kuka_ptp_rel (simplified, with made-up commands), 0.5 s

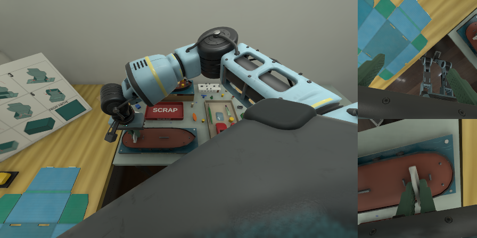R joints 118 13 -107 93 -89 74 -68, 473 -14 65, 1 0 -100, 54 84 0, 10. L joints 12 137 35 107 137 -89 37, 399 297 402, 0 0 -100, 0 -100 0, 110. Torso joints 421. Base. Head -32 54. Camera 168 -39 518, 49 -31 -81, -54 -84 0

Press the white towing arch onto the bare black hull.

R: PTP_REL {A1 -1.92, A2 -0.99, A3 -0.60, A4 -2.05, A5 -0.03, A6 -0.41, A7 -0.98}
R: GRIP(7.3)
